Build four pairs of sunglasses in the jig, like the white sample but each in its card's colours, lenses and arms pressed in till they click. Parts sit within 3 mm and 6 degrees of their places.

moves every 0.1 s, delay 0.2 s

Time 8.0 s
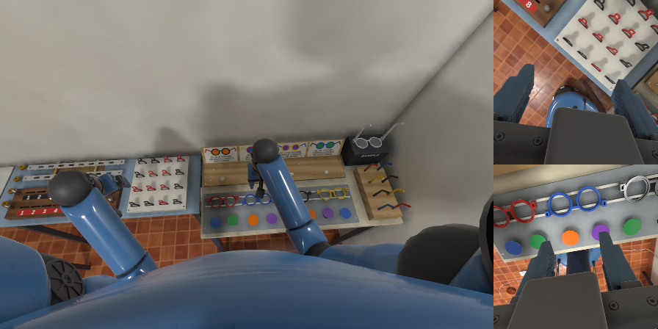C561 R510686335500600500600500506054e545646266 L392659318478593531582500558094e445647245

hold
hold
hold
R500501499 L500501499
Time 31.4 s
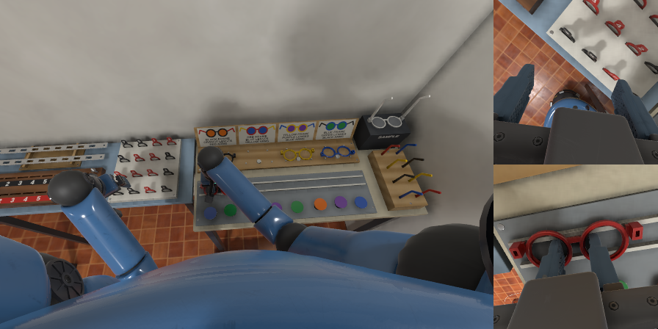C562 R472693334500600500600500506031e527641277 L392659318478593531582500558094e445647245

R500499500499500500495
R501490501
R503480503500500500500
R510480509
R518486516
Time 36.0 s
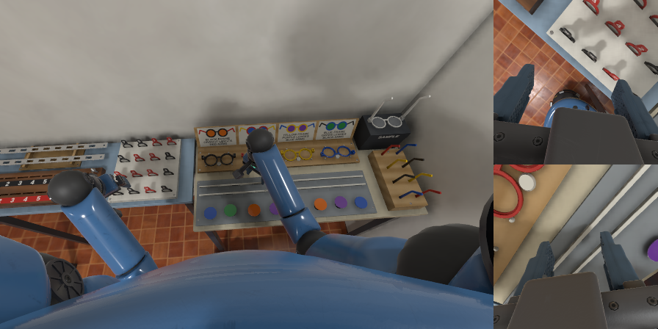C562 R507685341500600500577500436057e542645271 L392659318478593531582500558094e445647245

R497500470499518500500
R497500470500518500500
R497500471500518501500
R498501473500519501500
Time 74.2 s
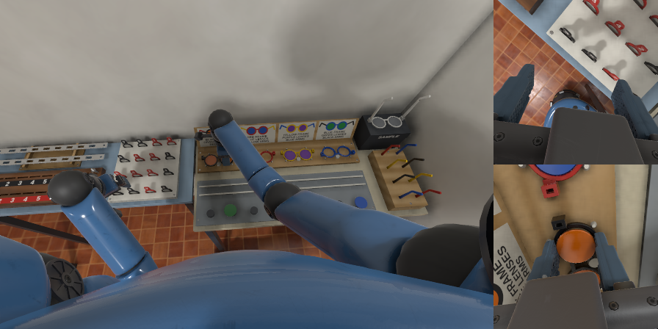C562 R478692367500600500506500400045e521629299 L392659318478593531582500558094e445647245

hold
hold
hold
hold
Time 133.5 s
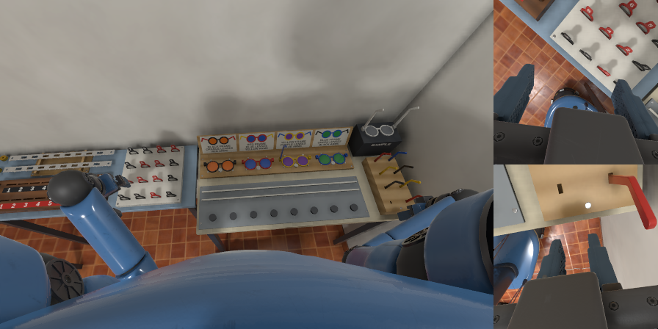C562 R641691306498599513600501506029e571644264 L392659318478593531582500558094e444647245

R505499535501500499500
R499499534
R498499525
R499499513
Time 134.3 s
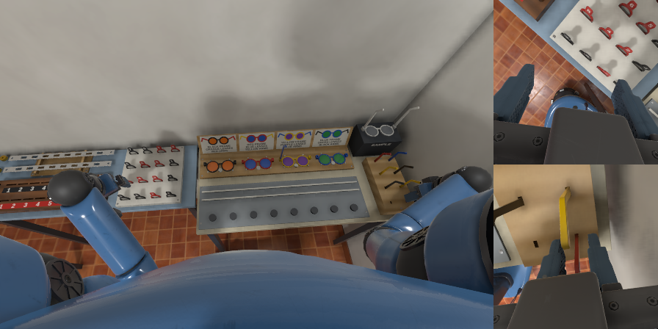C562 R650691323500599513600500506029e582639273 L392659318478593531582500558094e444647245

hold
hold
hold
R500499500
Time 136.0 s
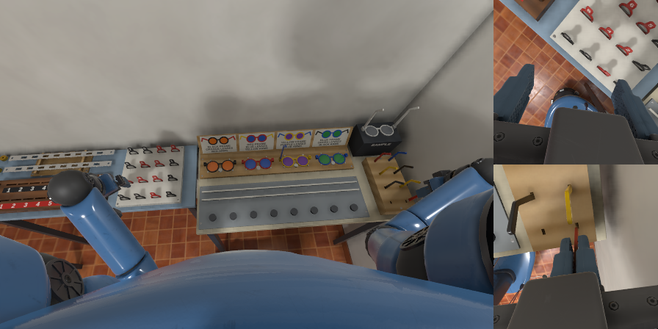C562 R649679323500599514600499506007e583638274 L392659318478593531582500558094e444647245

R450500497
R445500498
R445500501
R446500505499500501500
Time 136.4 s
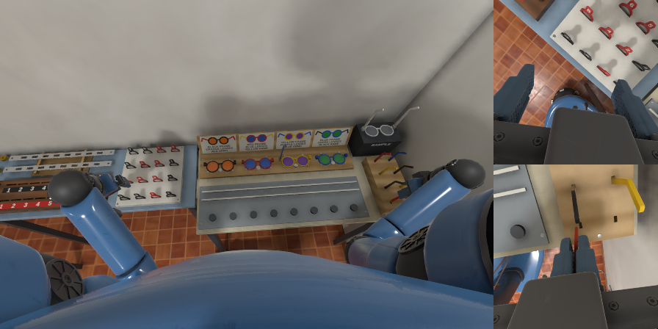C562 R630679322500599513600499506007e571643269 L392659318478593531582500558094e444647245

R447500508
R447501510
R446501510
R446500510
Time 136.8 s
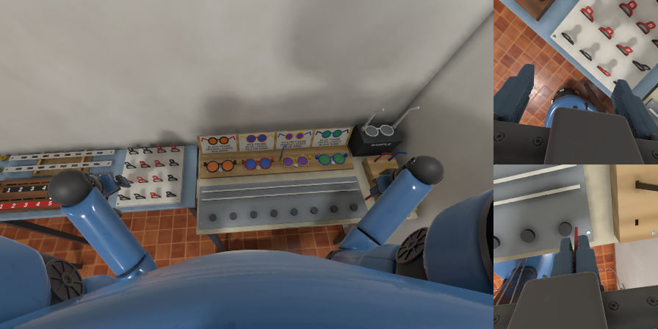C562 R606679324500599512600499506007e557646261 L392659318478593531582500558094e444647245

R446500510
R446500510
R446500510
R446500511500500501500
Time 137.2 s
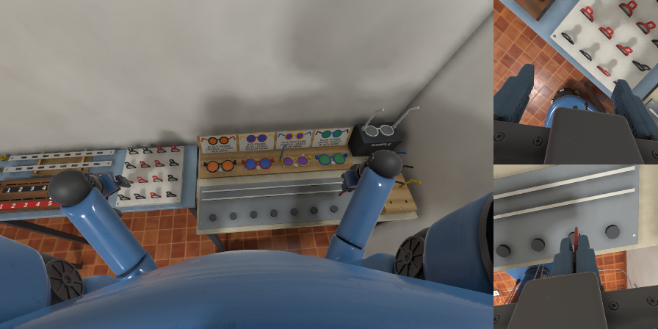C562 R582679329500599512600499506007e550647254 L392659318478593531582500558094e445647245

R446500510499500501500
R446500510
R446500511
R446501511
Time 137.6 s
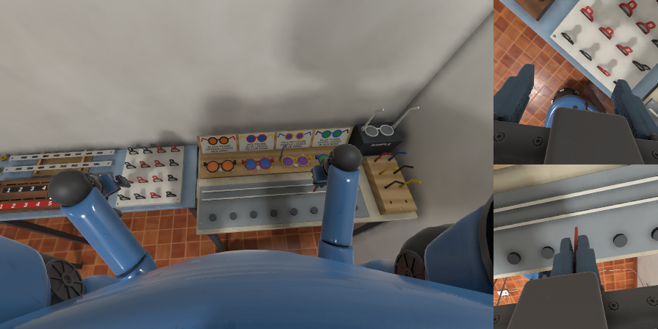C562 R559678333500599512600499506007e550647251 L392659318478593531582500558094e444647245

R445500510
R445500511
R446500511
R445500511499500501500
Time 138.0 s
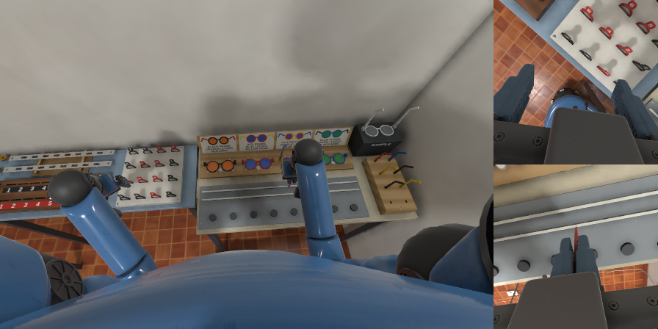C562 R535679337500599512600499506007e550647256 L392659318478593531582500558094e444647245

R445500511
R445500511
R445499510
R445499510
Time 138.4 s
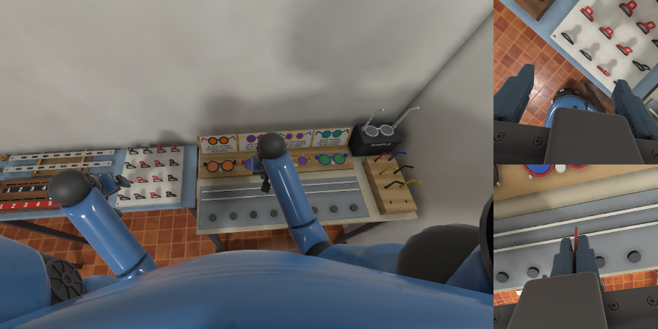C562 R511679342500599511600499506007e545646266 L392659318478593531582500558094e444647245

R445499511
R445500511
R445500511
R445499510499500501500
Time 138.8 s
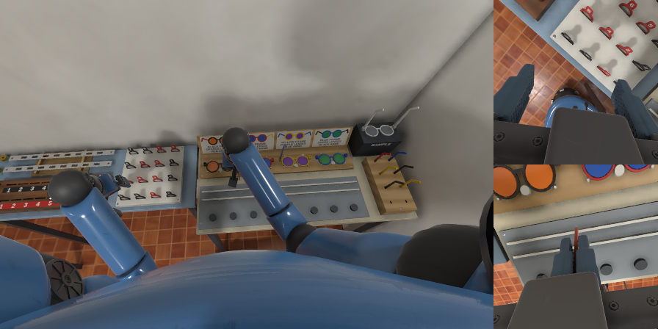C562 R487679346500599511600499506007e534643276 L392659318478593531582500558094e445647245

R446499511
R451499513
R459499517
R473499528
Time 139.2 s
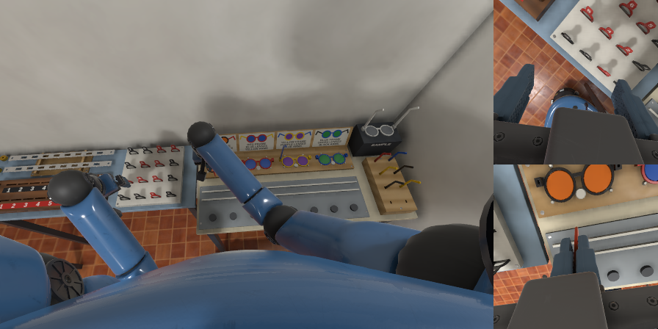C562 R464679351500600510600500506007e520635287 L392659318478593531582500558094e445647245

R486499537
R494499534
R498499526500500500500
R500498514
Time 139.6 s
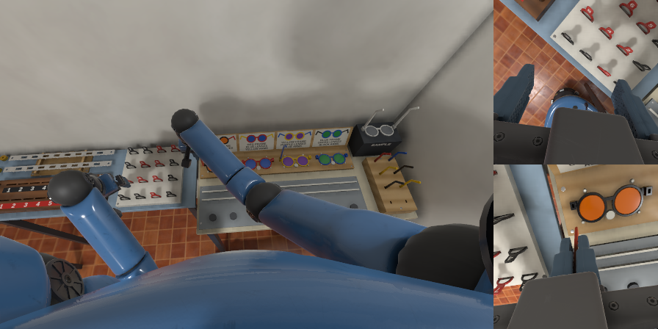C562 R454679363500600510600500506007e509624298 L392659318478593531582500558094e445647245

R500498505
hold
hold
R501508501
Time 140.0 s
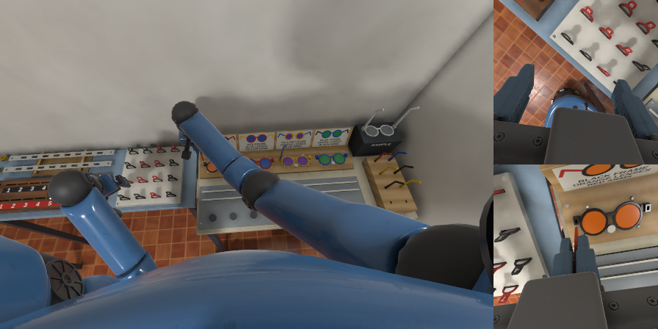C562 R453678368500600509600500506007e507619303 L392659318478593531582500558094e445647245

R501516502
R500516502
R500512500
R500507499
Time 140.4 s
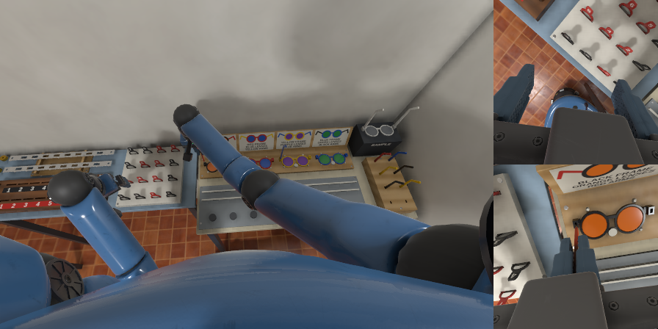C562 R454683369500600509600500506007e506618303 L392659318478593531582500558094e445647245

hold
hold
hold
R501504500
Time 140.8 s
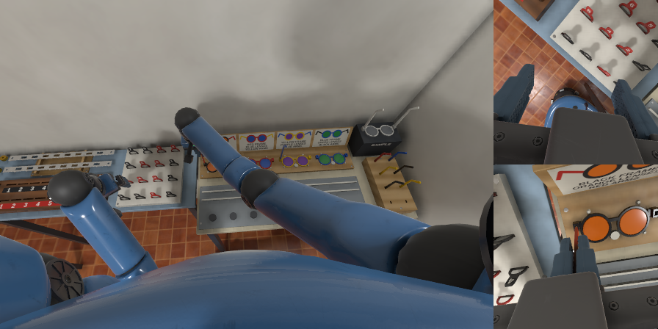C562 R453685369500600510600500506007e506618304 L392659318478593531582500558094e445647245

R501507500
R500505500
hold
hold
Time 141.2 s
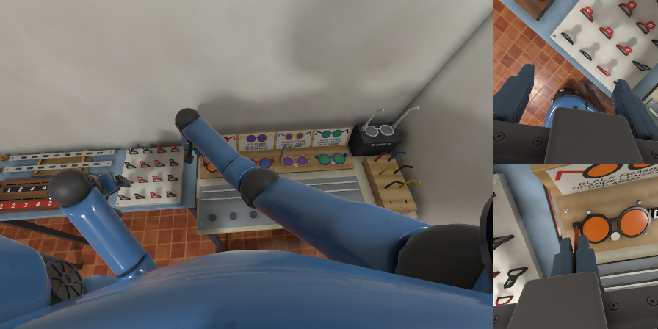C562 R453686369500600509600500506007e506618304 L392659318478593531582500558094e444647245

hold
R500493500
R501483500
R500480500
R500483500
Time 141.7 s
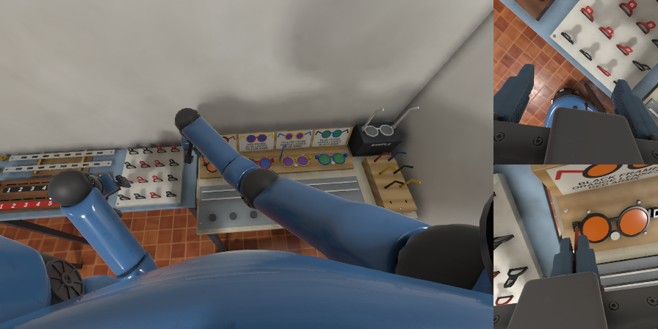C562 R453685369500600509600500506007e506618304 L392659318478593531582500558094e445647245

R500490500
hold
hold
R500508500
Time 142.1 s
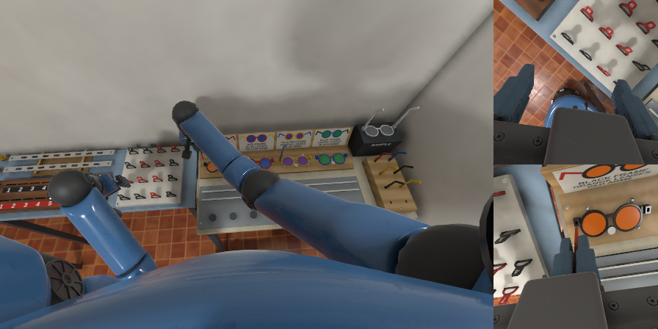C562 R453679369500600510600500506007e506619303 L392659318478593531582500558094e444647245

R500515499
R500515499
R500512500
R500507500
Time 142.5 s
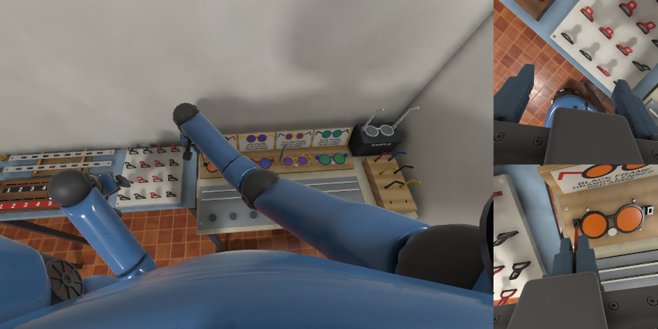C562 R454682369500600509600500506007e506618303 L392659318478593531582500558094e445647245

hold
hold
hold
hold
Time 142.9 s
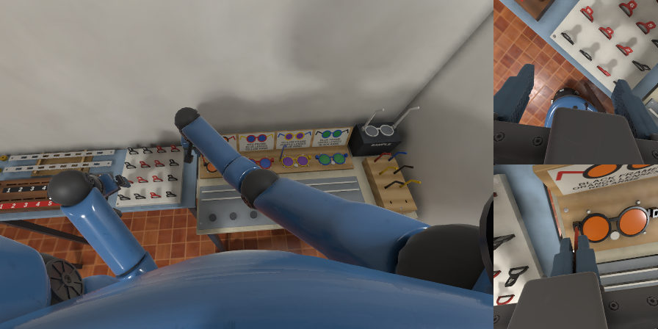C562 R454685369500600510600500506007e506618304 L392659318478593531582500558094e445647245

R500501500
R500504500
R500506500
hold
R500501500
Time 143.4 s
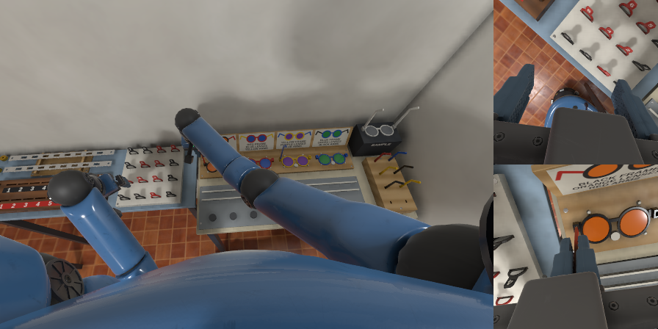C562 R453687369500600509600500506007e506618304 L392659318478593531582500558094e445647245

hold
hold
R500503499
R500507499
R500508499
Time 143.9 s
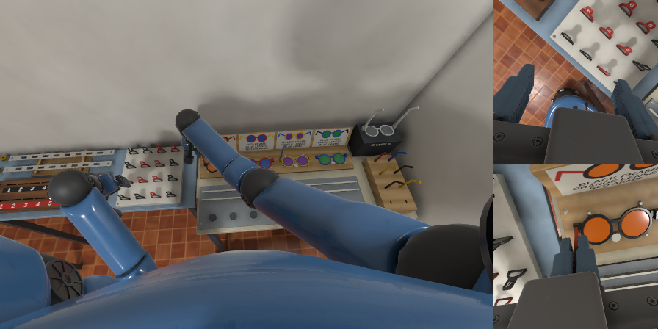C562 R453688369500600510600500506007e506618304 L392659318478593531582500558094e445647245

R500509499
hold
hold
hold
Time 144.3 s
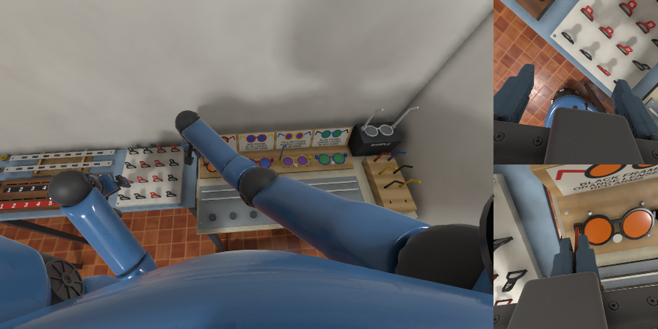C561 R453689370500599510600500506007e505617305 L392659318478592531582500558094e444647246

R501505500
R502500500499500500510
R501500500500500500507
R500500500
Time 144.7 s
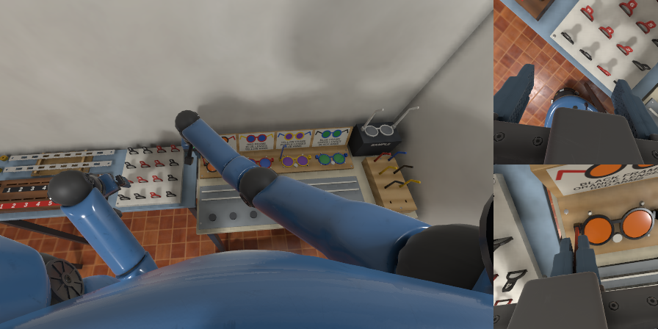C562 R453688369500600509600500506007e506617304 L392659318478593531582500558094e445647245

hold
hold
hold
R500499498
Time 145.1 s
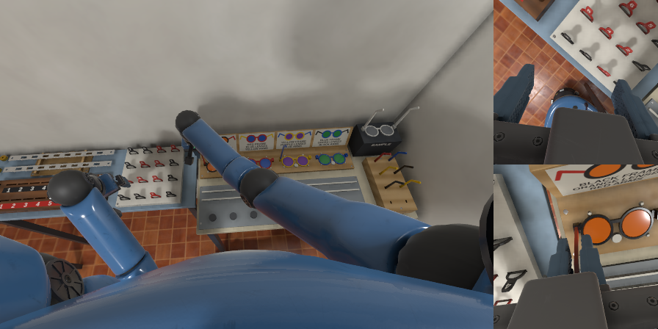C562 R453688369500600510600500506014e506617304 L392659318478593531582500558094e444647245

R501500490
R502500479
R504499468
R509499461500500500515
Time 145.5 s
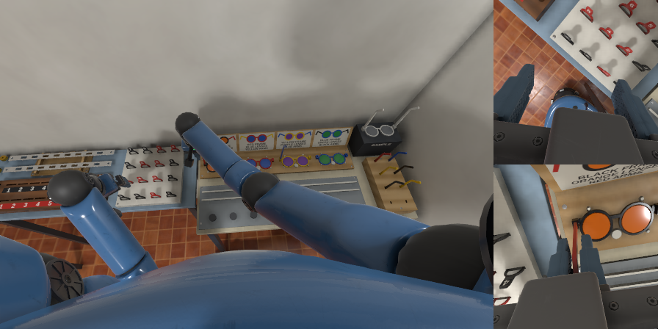C562 R454689365500600510600500506014e507619302 L392659318478593531582500558094e445647245

R521501467
R533501478500500500500
R544501487
R551502490
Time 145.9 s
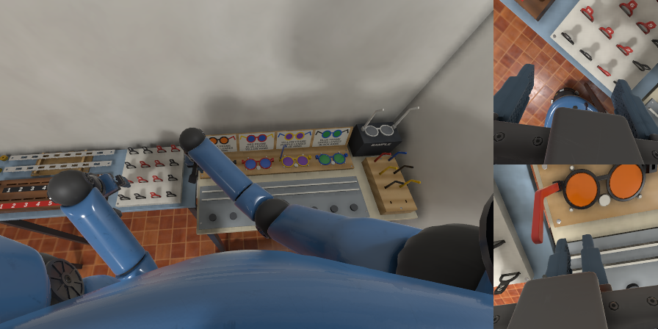C562 R460688352500599510600500506024e515632290 L392659318478593531582500558094e445647245

R553502491500500500500
R553501490
R553501490
R554501490
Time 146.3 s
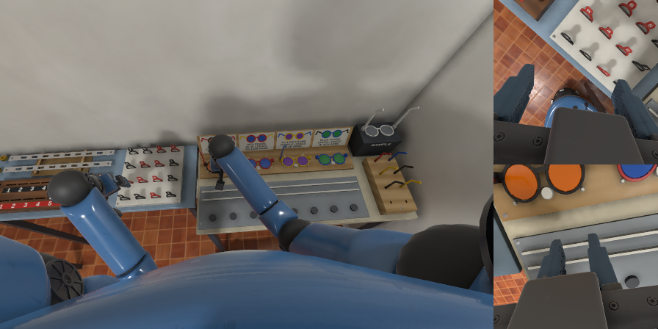C562 R485689346499599510600501506029e533642276 L392659318478593531582500558094e444647245

R553501491
R553501492
R553502491501500499500
R554502490
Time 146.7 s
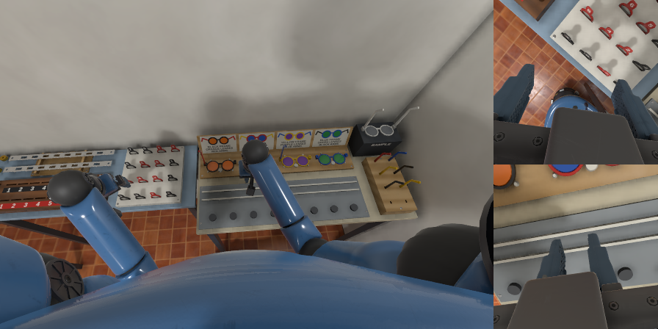C562 R506689342499599510600501506029e542645268 L392659318478593531582500558094e445647245

R553501491
R553501491
R553501491
R554501491
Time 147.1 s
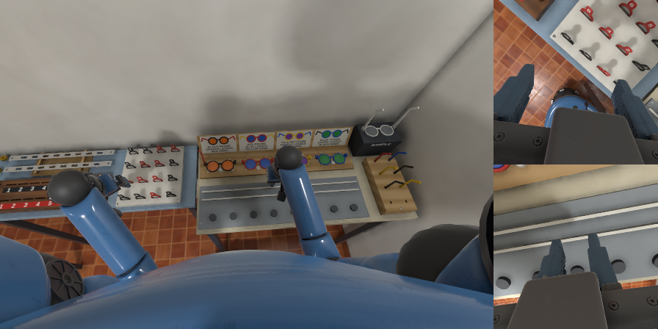C562 R532690337499599511600500506029e550647254 L392659318478593531582500558094e444647245

R554501492
R553502492
R554502491
R554501491501500499500
